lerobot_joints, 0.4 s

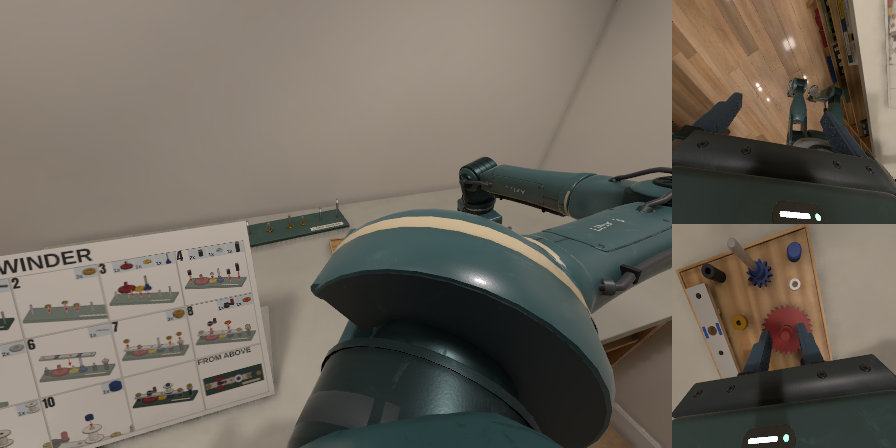R joints 85 140 -100 91 -105 79 102, -56 -715 72, -26 -17 -95, -53 85 -1, 36. L joints -3 124 33 118 -46 96 -138, 306 294 338, 0 0 -100, 0 -100 0, 110. Torso joints 346. Base. Head -66 34. Camera 66 -80 492, 34 -75 -56, -91 -41 0
{"right_j1.pos": 84.7, "right_j2.pos": 139.9, "right_j3.pos": -100.2, "right_j4.pos": 90.9, "right_j5.pos": -104.6, "right_j6.pos": 79.4, "right_j7.pos": 102.4, "right_grip.pos": 32, "left_j1.pos": -2.5, "left_j2.pos": 123.7, "left_j3.pos": 33.1, "left_j4.pos": 118.3, "left_j5.pos": -46.4, "left_j6.pos": 96.0, "left_j7.pos": -138.3, "left_grip.pos": 100, "t1.pos": 346.1, "forward.pos": 0.0, "left.pos": 0.0, "turn_left.pos": 0.0, "pan.pos": -65.6, "tilt.pos": 34.2}

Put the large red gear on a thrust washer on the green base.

{"right_j1.pos": 88.2, "right_j2.pos": 138.9, "right_j3.pos": -106.0, "right_j4.pos": 89.7, "right_j5.pos": -107.4, "right_j6.pos": 75.8, "right_j7.pos": 103.8, "right_grip.pos": 9, "left_j1.pos": -2.6, "left_j2.pos": 123.6, "left_j3.pos": 33.1, "left_j4.pos": 118.4, "left_j5.pos": -46.5, "left_j6.pos": 95.9, "left_j7.pos": -138.3, "left_grip.pos": 100, "t1.pos": 346.9, "forward.pos": 0.0, "left.pos": 0.0, "turn_left.pos": 0.0, "pan.pos": -65.5, "tilt.pos": 34.2}
